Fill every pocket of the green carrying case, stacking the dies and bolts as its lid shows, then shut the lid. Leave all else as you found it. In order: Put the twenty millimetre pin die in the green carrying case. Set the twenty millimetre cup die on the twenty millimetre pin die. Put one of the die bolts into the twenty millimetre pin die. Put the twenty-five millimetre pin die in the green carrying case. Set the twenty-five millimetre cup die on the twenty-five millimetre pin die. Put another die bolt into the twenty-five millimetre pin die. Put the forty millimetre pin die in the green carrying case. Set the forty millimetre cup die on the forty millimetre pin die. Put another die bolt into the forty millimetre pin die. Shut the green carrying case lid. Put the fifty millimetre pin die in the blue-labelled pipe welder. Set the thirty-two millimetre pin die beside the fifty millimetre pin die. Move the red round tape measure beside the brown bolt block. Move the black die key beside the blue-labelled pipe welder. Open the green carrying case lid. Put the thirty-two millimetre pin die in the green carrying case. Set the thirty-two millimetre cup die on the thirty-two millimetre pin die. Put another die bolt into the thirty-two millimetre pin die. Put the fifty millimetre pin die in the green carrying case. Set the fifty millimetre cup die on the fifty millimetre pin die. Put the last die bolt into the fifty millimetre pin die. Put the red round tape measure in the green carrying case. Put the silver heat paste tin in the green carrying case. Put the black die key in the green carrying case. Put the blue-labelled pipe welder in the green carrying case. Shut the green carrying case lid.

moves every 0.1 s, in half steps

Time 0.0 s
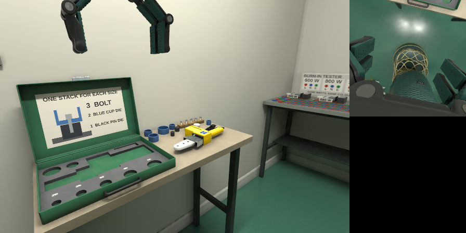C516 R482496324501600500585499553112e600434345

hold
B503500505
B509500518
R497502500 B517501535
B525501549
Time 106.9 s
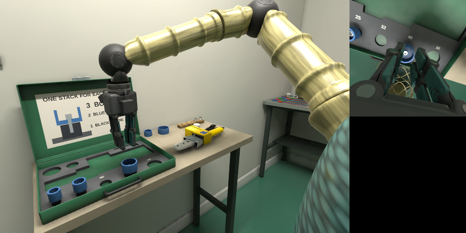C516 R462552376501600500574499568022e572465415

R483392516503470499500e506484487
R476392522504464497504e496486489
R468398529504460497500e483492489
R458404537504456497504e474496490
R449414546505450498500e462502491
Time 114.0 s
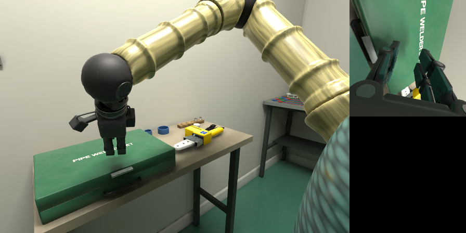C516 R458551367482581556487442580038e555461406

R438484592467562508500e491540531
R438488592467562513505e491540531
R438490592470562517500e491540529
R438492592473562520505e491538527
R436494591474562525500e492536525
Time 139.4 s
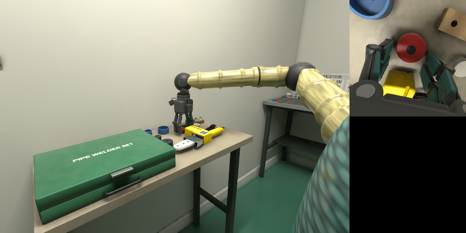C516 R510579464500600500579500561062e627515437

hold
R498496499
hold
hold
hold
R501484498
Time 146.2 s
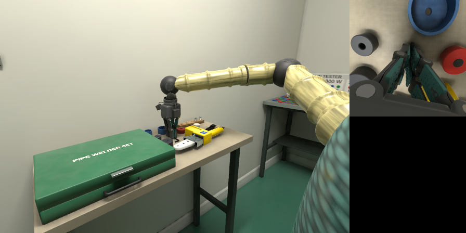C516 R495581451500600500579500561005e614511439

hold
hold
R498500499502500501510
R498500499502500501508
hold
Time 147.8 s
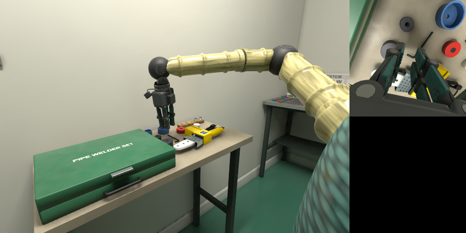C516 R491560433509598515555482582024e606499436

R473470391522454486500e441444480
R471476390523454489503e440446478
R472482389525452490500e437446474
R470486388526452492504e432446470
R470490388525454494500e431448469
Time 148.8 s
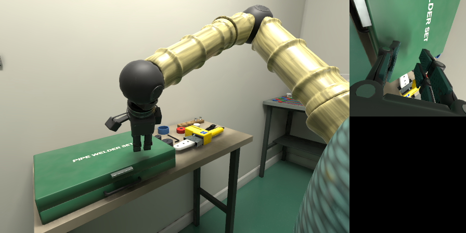C516 R475554372480577561475436573041e569470418

R469516390523454511500e419470452
R470528397521456512500e416480453
R478540425515464510500e428494465
R486544455510476507500e444508482
R493530481503488504500
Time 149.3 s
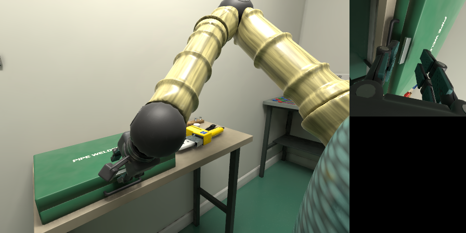C516 R469563351454564561461423551043e548465406

R498512495
hold
hold
R489510513
R482518524
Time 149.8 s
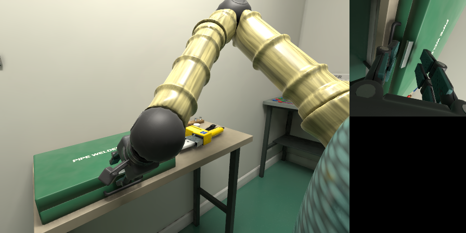C516 R467565353453565561460424551043e547467407

R481522531
R482518527
R489500514498500499500
R496482505495500497500e521502512
R499472502495500497500e528498511
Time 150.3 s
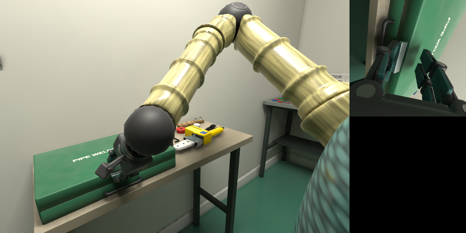C516 R464565357454567559459426553043e549469411

R498472504494500495494e529496509
R495454506486500489500e548494515
R490434511477500482487e563496522
R486422520474500481500e564502524
R480420528470500479494e555508524
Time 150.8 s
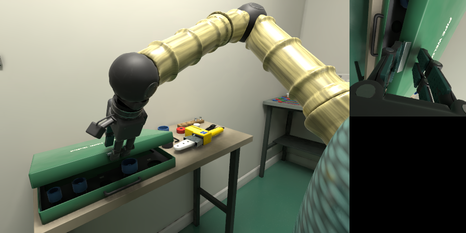C516 R462550360466583545449444565029e562469415

R474422532470500479500e539512521
R471424537470500479500e521516517
R467428540474500481500e507516512
R466430543477500482500e495512506
R461434548479500483500e485510504
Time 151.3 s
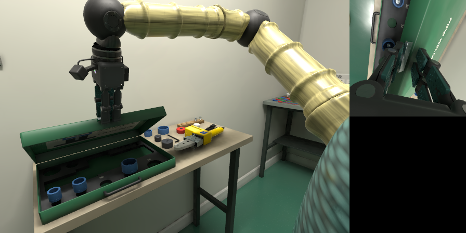C516 R455530370484596521441473576026e567472419

R458438551480500486497e479510501
R457444552484500488497e474508499
R456448554487500489500e470504494
R453452560490500493500e469502491
R451456561494500495497e465504490
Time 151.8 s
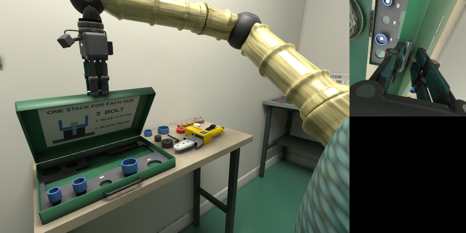C516 R443515385495600507439491579022e560474418

R450460562e463502489
R449464564502500501496e466500488
R449470564505500504500e467498486
R448474566506500505496e467500486
R447482568506500505500e462504486
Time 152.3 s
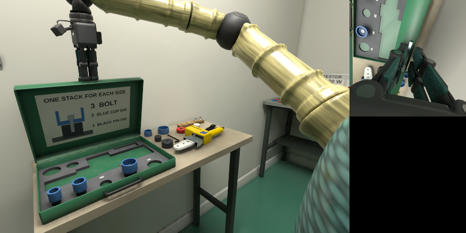C516 R429506402494599508439490579014e550475415

R446490570506500505500e460508487
R446498570506500505500e460510487
R449502564506500505500e461512488
R460506550e467512491
R473506533505500503500e478508494
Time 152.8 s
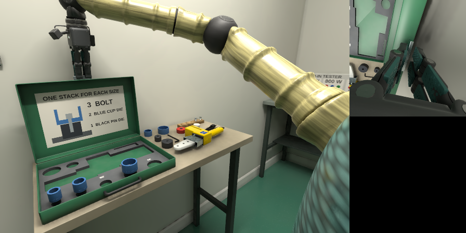C516 R416506419491599512439485578013e539478412

R481504522e484506497
R485504517
R492504512
R498502504
hold
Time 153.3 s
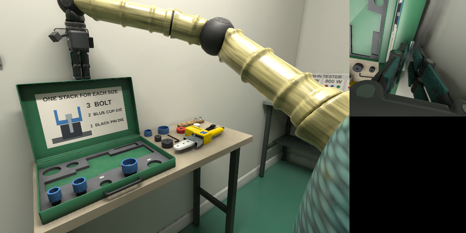C516 R414507422490599513440483578013e536479411

hold
R502476496
R511456492500500500503
R537464483
R565490480498498499508e561494530
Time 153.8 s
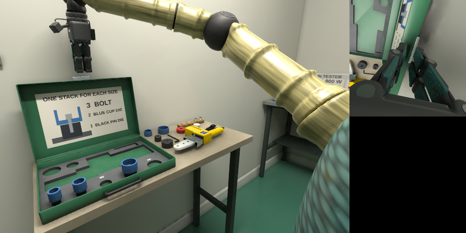C516 R419501420490599513439483578019e539475410

R595508497495496497500e586506548
R611516514494496495506e604510552
R618520526494496495500e606516551
R614530535492496494505e604528550
R607546545492496494500e597536547
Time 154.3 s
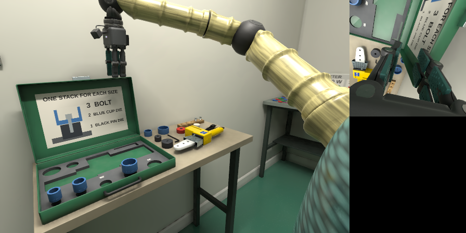C516 R449507426493599508436489576033e566479424

R601556549494496495505e593542543
R591566546494496495500e585548539
R581578544495496493503e576552535
R569594540496496494500e567554530
R559602535495496496503e560554527
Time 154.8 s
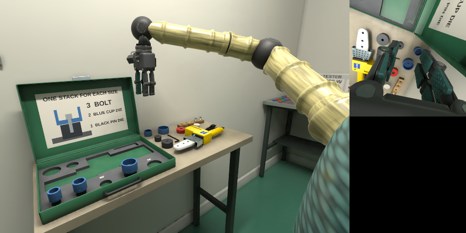C516 R471529438497600503433495574043e590492434

R547608527495498496500e549554524
R535614519497498496503e539552521
R525618512497498496500e527550518
R519614507e520544514
R509598504e510538511
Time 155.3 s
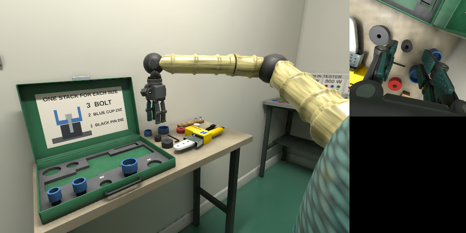C516 R480560442499600500431499573047e600506439

R504572502498498499500e505530509
R501538498
hold
hold
hold
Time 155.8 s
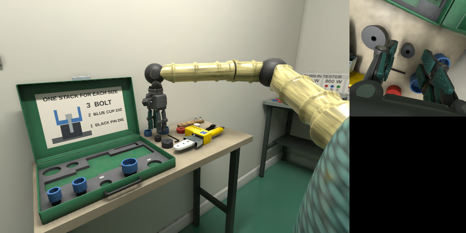C516 R480568442500600500431500572047e600510441

hold
hold
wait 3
R500522500
R500546500
R500550500
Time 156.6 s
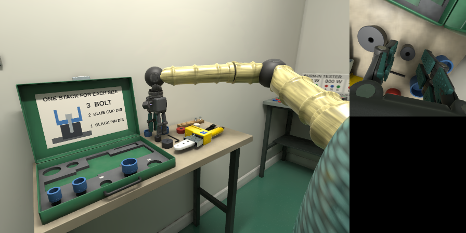C516 R480572442500600500431500572047e600512441

R500538500
R498520499
hold
hold
R501498498500500500460
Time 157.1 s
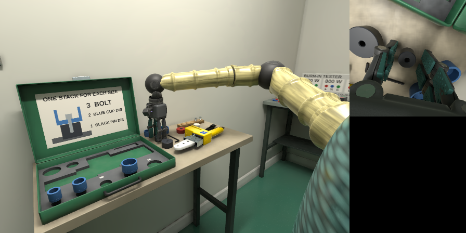C516 R480578442500600500431500572047e600513441

R501498498500500500460
R501498498500500500460
R500498500500500500466
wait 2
R499500497
hold
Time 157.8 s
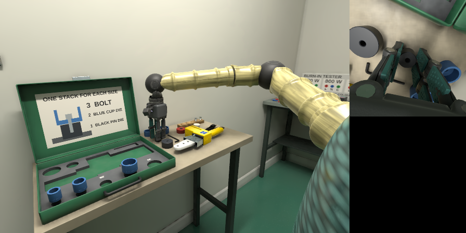C516 R480578442500600499431500572029e600513441

hold
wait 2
R499472493e498496499
R493444481500502500500e497486496
R483430452499502502500e487474494
R471432422498502504500e478466491
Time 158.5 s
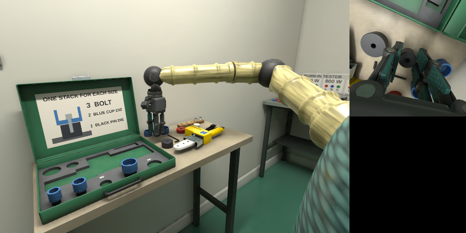C516 R478568437499600499431500573029e599510441

R463446402496504505500e467468491
R461464392494504504500e462472491
R460478390494504504500e456474490
R459484387496504505500e453476491
R458490384495504506500e450478489
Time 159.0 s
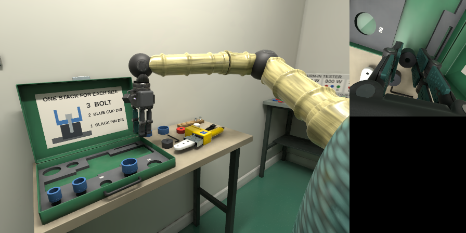C516 R468559409495600496434500575029e588502438

R458494384493504505500e446478487
R457500386493504505500e443478486
R457502386495504506500e437480483
R458510384495504506500e434482481
R460518390495504506500e432488480
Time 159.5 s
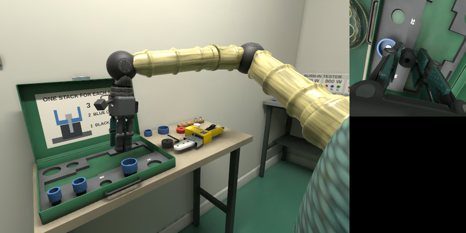C516 R457559377490599492437500578029e571495433

R466538406496502505500e438498486
R473554427496502505500e447508490
R484554459e468516498
R494544486e485518504
R499526497
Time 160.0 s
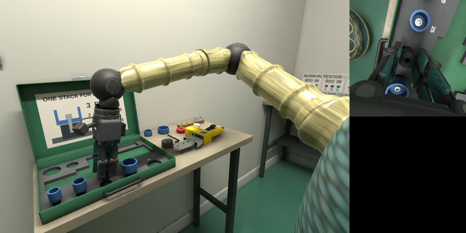C516 R451571361487599490439500579029e559497431

hold
hold
hold
hold
R500504500
R498508499
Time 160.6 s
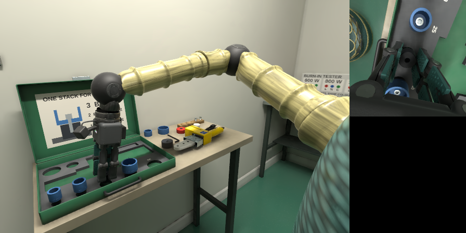C516 R451572361487599490438500579029e559498431

R498510499
R501510498
R503508499
R502504501501500498500
R501502503503500495500
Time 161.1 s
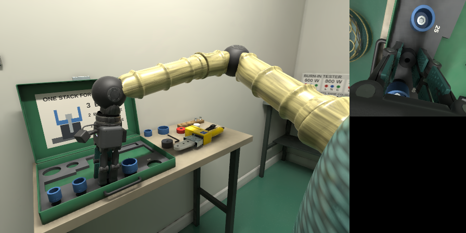C516 R451574361487599490438500579029e558498431

R498502499507500490500
R495504496511500487500
R496506494511500486500
R495506496510500489500e466492483
R496508498506500492500
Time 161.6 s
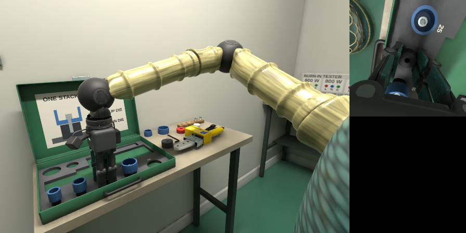C516 R450576361498600498438500579029e550495427

R498508499
hold
R500498500502500501500
R500500500
hold
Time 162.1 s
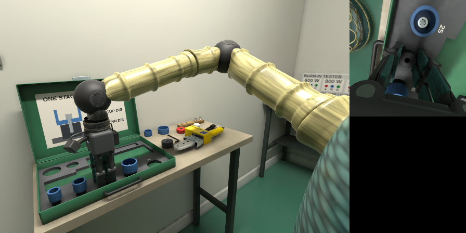C516 R450577361499600500438500579029e548494426

hold
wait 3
R500500500500500500510
R500500500500500500508
hold
hold
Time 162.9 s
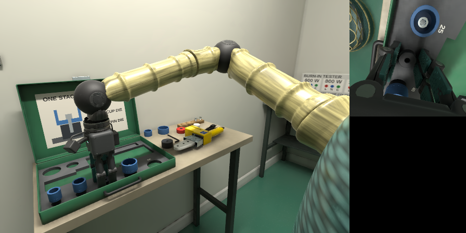C516 R450577361500600500438500579037e548494426

R501500498
hold
hold
R500482500
R501462503500502500500
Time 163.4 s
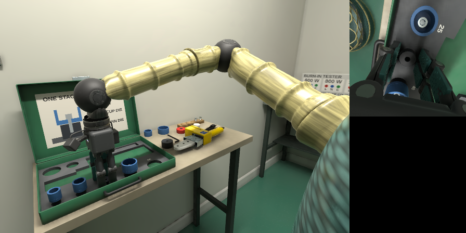C516 R450574361499600500439500579037e549494426

R509446513500510500500e525478499
R520444527500518500503e541482507
R545450553500530500500e572486517
R570464571498540499505e599490525
R583478582498544499500e611500527
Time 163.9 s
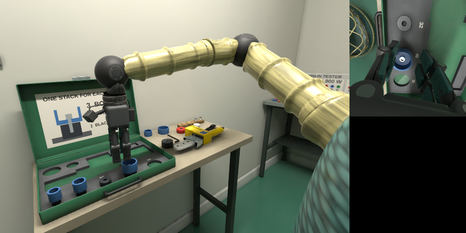C516 R462562374499600499461500592042e565489429

R585492586501546498500e612508525
R580498587501546498500e609518524
R575500592501546498505e604522519
R568502599501548498500e598524514
R556500605501548498500e586526510
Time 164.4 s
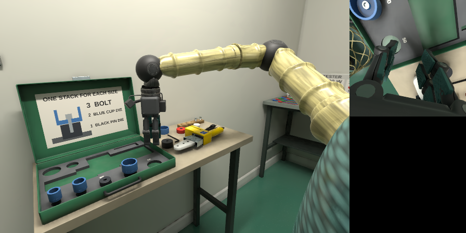C516 R481561397499600500500500600047e595494435

R540500610501546498500e567524508
R524500616501546498504e546522507
R503500617501546498500
R485502617501546498500
R465500614503546499500
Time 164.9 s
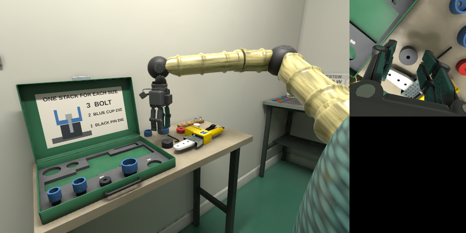C516 R485561431500600499547501588051e605499436

R451502610503546499504e453496502
R440504602503546499500e435498502
R433512592503544499500e427498500
R443526568502536501500
R459536543502524501500
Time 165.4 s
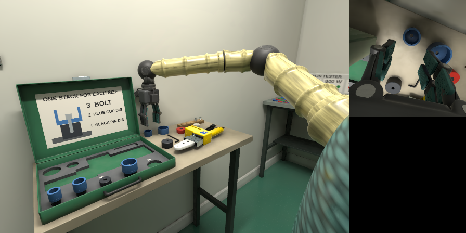C516 R471564454500600499576500566055e590499437

R481526520502512501500
hold
R496500498
R496498498502500501500
R498504499
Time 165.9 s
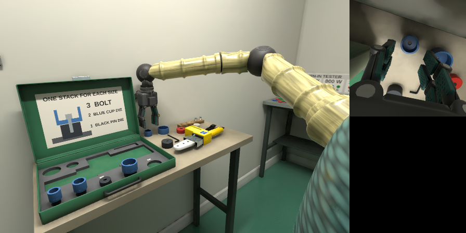C516 R468568456500600500579500561055e587499437

R498522499
R499542497
R499546497e498520508
R498536499e499518506
R498520499e498510504
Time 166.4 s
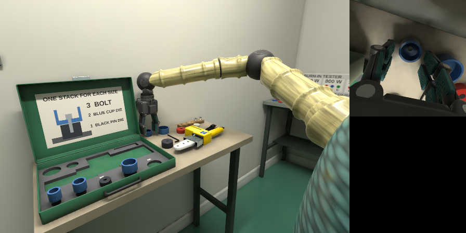C516 R468578456500600500579500561055e586503438

hold
hold
R501498498500500500460
R501500498500500500460
R501500498500500500460
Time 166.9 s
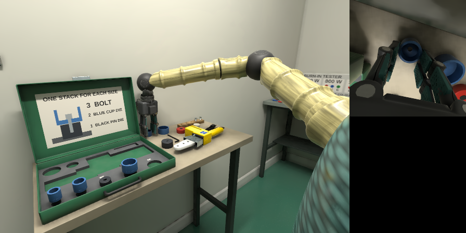C516 R468578456500600500579500561039e586503438

R500498500500500500490
R500498500500500500490
R498498499500500500490
hold
hold
R501500498
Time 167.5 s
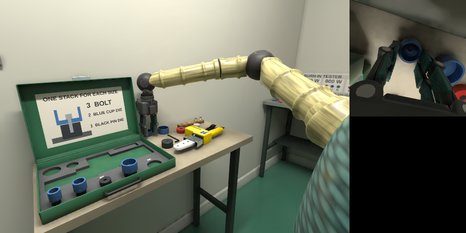C516 R468578456500600499579500561039e586503438

hold
hold
hold
R503472493
R511446481
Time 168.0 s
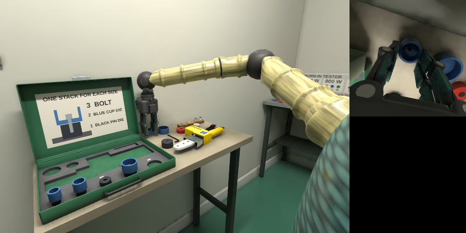C516 R469574455500600500579501561039e587502438

R529436450e535476492
R541444420e550480493
R538458403e544480492
R528470391e529480492
R515480383e507478490
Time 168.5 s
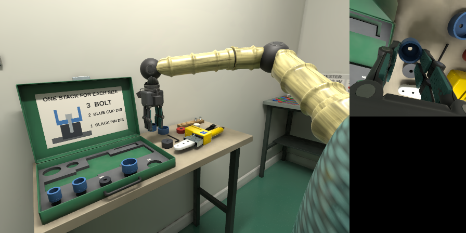C516 R477562431499600500579500561039e597496435

R500484380e492474489
R487488380e473472487
R477492382e459470484
R468494382e444468482
R460496385e434466481
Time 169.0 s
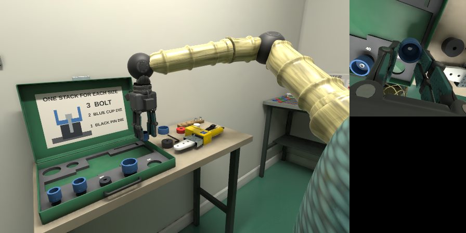C516 R472559400500600500579500561039e589487431

R453498386e425466477
R449500389e418468472
R446502392e414472467
R445506393e410474465
R445514393e410480465
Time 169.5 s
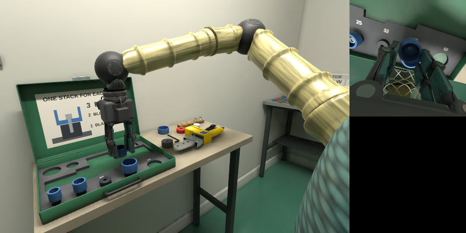C516 R459560371500600500579500561039e567478423

R450522400e415486465
R467534431
R484538464
R495526487
hold
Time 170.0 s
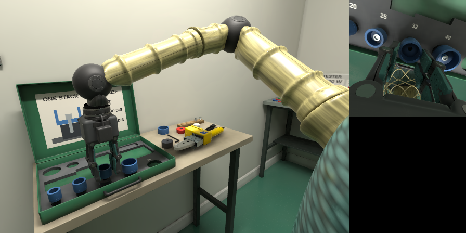C516 R453567358500600500579500561039e552477417

hold
hold
R498510499
R498518499
R500516500
R500510500e497510505
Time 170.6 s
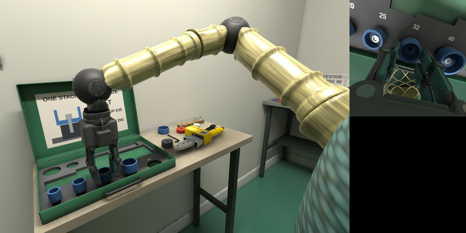C516 R453570358500600500579500561039e551478418

R501504498
hold
hold
R500500500500500500510
R500500500500500500507
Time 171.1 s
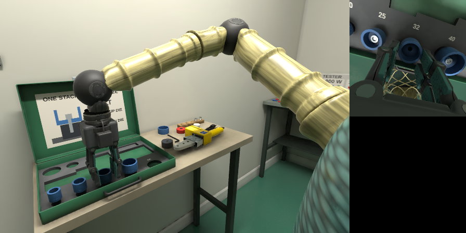C516 R453571358500600500579500561047e551479418

hold
hold
hold
hold
R500482500
R503462504
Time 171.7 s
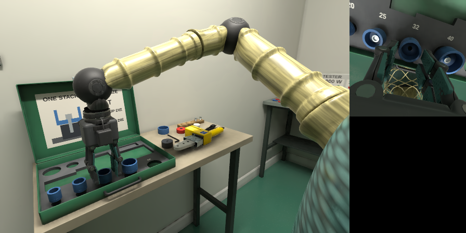C516 R453568358500600500579500561046e551478418

R514458527e535494510
R528468553500500500497e555506524
R541478584e577514535
R551484600500500500495e591520537
R557488607e595526537
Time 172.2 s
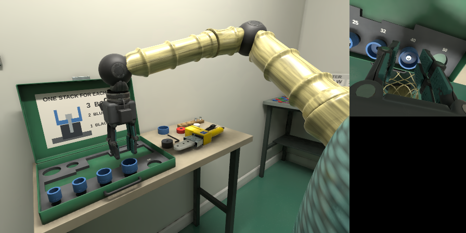C516 R463561378499600500579501561040e569480424

R556494609e593530534
R555496611e588532529
R555496611501500498495e585534526
R556496609e583534522
R557498612e578534518
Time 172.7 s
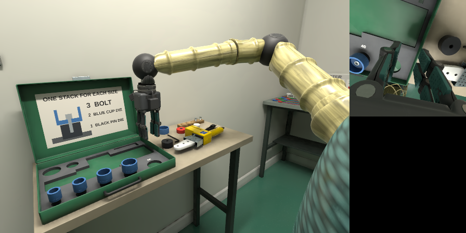C516 R478560408500600499579501561035e593489432

R555498611e575536514
R556498609503500499496e570536512
R555500611e565534509
R556500609e557532505
R556500609e554532504
